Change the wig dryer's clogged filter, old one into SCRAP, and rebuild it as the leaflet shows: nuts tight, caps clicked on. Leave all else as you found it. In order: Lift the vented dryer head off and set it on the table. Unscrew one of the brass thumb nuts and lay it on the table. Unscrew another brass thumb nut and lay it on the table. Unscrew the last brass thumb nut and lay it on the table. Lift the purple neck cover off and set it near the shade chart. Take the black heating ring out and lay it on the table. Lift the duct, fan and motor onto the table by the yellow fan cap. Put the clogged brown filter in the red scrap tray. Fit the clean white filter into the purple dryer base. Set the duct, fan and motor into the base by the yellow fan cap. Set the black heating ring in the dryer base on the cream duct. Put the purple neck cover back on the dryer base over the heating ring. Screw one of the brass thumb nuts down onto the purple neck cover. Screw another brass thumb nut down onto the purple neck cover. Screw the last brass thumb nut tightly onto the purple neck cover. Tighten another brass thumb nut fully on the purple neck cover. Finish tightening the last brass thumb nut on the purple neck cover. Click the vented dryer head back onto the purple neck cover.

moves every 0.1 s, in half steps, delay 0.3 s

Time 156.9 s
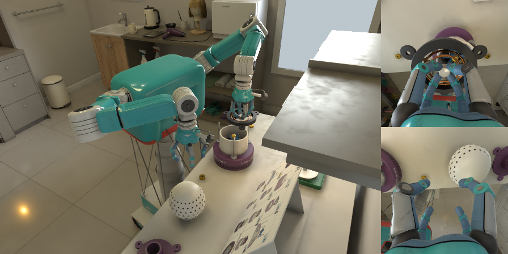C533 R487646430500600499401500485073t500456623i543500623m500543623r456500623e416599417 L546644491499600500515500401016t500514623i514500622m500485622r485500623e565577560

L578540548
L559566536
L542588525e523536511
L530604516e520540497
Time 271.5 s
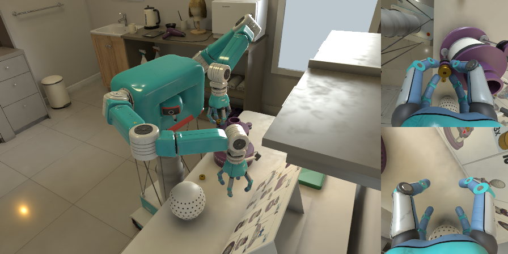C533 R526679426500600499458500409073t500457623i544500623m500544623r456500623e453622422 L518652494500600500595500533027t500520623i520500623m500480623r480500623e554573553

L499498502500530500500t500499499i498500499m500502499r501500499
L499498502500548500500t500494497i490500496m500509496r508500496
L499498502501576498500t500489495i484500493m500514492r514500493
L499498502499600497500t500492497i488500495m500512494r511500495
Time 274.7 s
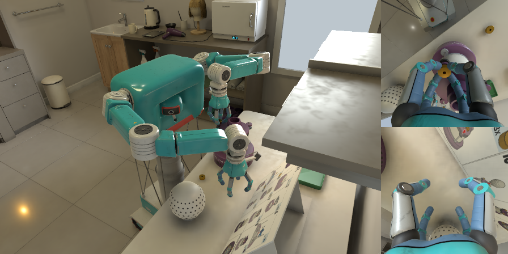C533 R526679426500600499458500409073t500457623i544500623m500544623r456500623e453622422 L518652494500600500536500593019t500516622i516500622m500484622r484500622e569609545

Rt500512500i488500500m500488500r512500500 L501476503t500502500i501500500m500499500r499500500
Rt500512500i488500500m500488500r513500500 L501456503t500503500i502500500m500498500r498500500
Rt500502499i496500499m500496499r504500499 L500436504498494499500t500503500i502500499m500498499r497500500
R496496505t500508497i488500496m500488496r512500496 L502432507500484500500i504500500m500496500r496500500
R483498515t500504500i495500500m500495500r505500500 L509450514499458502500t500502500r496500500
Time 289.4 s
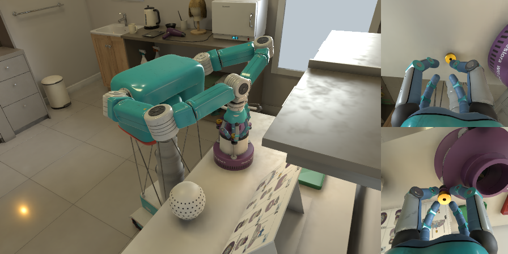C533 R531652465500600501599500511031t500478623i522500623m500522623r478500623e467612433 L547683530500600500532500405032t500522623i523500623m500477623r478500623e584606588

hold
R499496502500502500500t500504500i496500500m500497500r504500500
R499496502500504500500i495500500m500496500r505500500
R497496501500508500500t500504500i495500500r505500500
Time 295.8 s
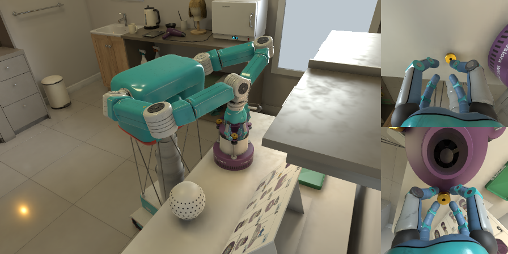C533 R531652465501600500581500442032t500477623i522500623m500523623r478500623e466610434 L547683530500600500532500405032t500522623i523500623m500477623r478500623e584606588

R499498502498430499500
R499496502500474500500
R499496502500496500500
hold
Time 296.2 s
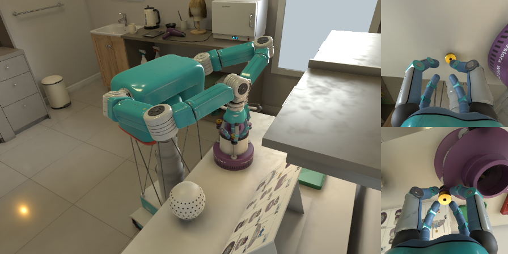C533 R531652465500600500599499512032t500477623i522500623m500523623r478500623e467612433 L547683530500600500532500405032t500522623i523500623m500477623r478500623e584606588

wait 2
R497496501500502500500t500506500i496500500m500495500r505500500
R497496501500504500500
R499496502500508500500t500506500i496500500m500495500r505500500
R499496502500514500500t500506500i495500500m500495500r505500500
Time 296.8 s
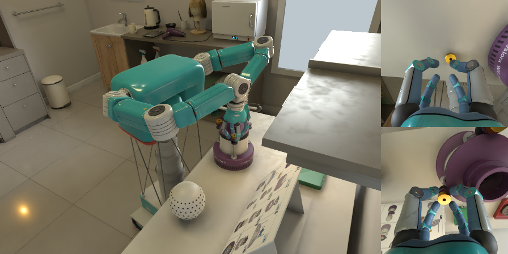C533 R531652466500600500599500513032t500477623i522500623m500523623r478500623e467612434 L547683530500600500532500405032t500522623i523500623m500477623r478500623e584606588

R499496502500530500500t500501499m500495500r505500500
R500496500500548500500t500500499i497500500m500499500r501500500
R499498502499578502500t500508496i493500496m500492496r508500496
R499498502499604502500t500514494i486500493m500485492r515500492
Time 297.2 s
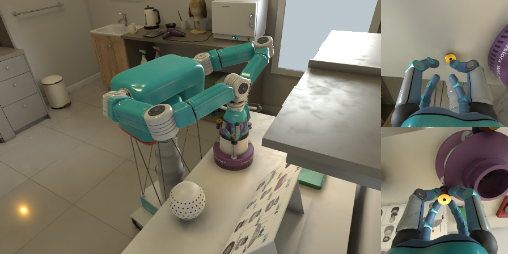C533 R531652466500600500600500504021t500483624i518500623m500518624r482500624e467611434 L547683530500600500532500405032t500522623i523500623m500477623r478500623e584606588

R499498502500616500500i486500493
R499496502500618500500t500512495
R499496502499620502500t500513494i486500493m500485492r516500492
R499496502499618502500i485500492m500483491r517500491
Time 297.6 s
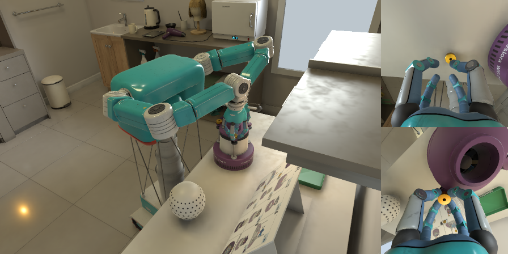C533 R531652466500600500583500445019t500483623i517500623m500516623r484500623e466610434 L547683530500600500532500405032t500522623i523500623m500477623r478500623e584606588

R499496502500618500500
R499496502500620500500t500513493r518500490
R499496502499620502500i485500492e499482504
R501496503499618502500t500514493i484500491m500482490
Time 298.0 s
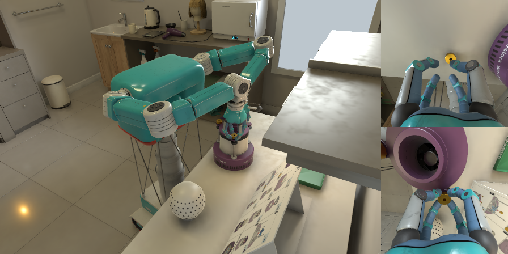C533 R531652466500600500510500401019t500484624i516500623m500516623r484500623e466608434 L547683530500600500532500405032t500522623i523500623m500477623r478500623e584606588

R501496503499620502500
R499496502500618500500t500514493i482500491m500480489r520500489
R501496503499618502500
R501496503499618502500
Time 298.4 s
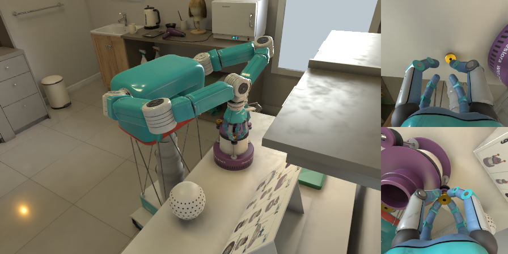C533 R531652465500600500429500429019t500484623i516500622m500516623r484500623e466605434 L547683530500600500532500405032t500522623i523500623m500477623r478500623e584606588

R501496503499618502500i482500490
R501494503500618500500
R501496503500620500500
R501496503500620500500
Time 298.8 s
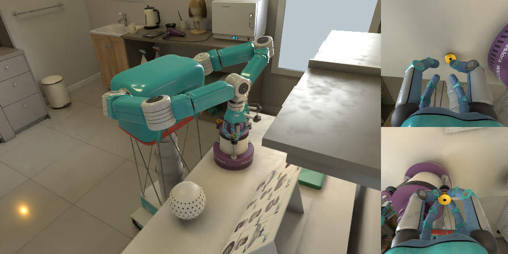C533 R531652465499600500401499510019t500484623i516500623m500516623r484500623e465602435 L547683530500600500532500405032t500522623i523500623m500477623r478500623e584606588

R501494503499620502500
R501494503499618502500
R501496503500618500500
R501494503500618500500
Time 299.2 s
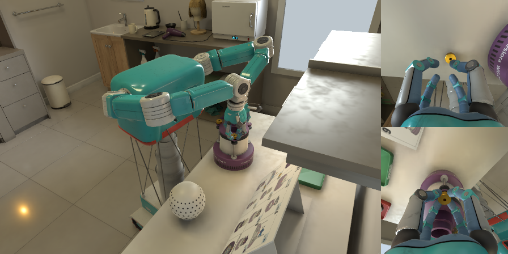C533 R530652465500600500445500584019t500484623i516500623m500516623r484500623e465599436 L547683530500600500532500405032t500522623i523500623m500477623r478500623e584606588

R501494503500620500500
R501494503500610500500e500476511
R501494503500568500500
hold
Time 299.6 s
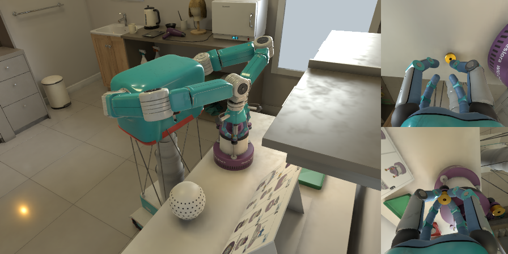C533 R530652465499600500531500595019t500484623i516500623m500516623r484500623e464595437 L547683530500600500532500405032t500522623i523500623m500477623r478500623e584606588

R501494503501504498500
hold
hold
R501494503500492500500t500511495i486500493m500485492r515500492
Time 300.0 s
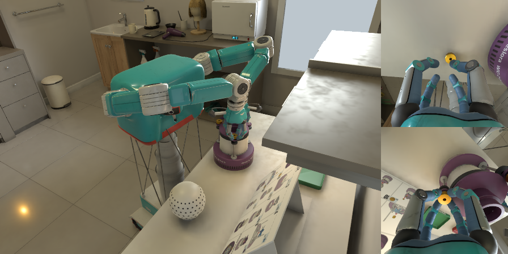C533 R530652465500600500566500575019t500484623i516500623m500516623r484500623e464593438 L547683530500600500532500405032t500522623i523500623m500477623r478500623e584606588

R501494503500484500500t500504499i495500498m500495498r505500498
R501494503501468498500t500499500i501500500m500501500r499500500
R501496503501448498500t500498500i502500500m500502500r498500500
R501496503500418500500t500497499i503500500m500503500r497500500
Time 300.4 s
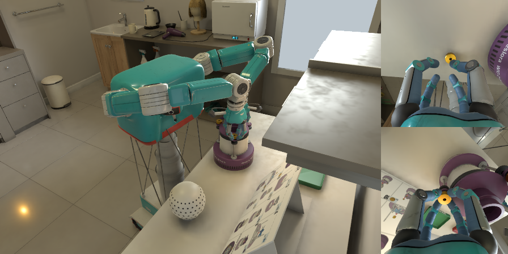C533 R530652465500600500564500577019t500484624i517500623m500516623r484500623e464593438 L547683530500600500532500405032t500522623i523500623m500477623r478500623e584606588

R499498502500392500500t500497499i503500500m500504500r496500500
R498498499501382498500t500496499i505500500m500505500r495500500
R498498499501382498500i505500500
R497498501499382497500t500499500i501500500
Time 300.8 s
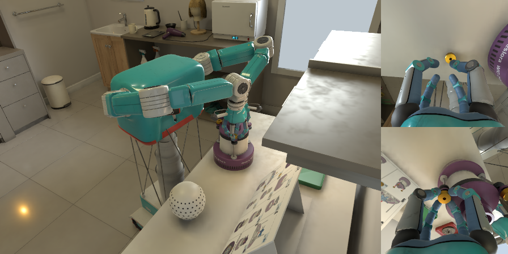C533 R531652466500600500522500598026t500479624i520500623m500518623r481500623e464596437 L547683530500600500532500405032t500522623i523500623m500477623r478500623e584606588

R499498502498380499500
R497498501498380499500
R497498501501382498500
R497498501501382498500
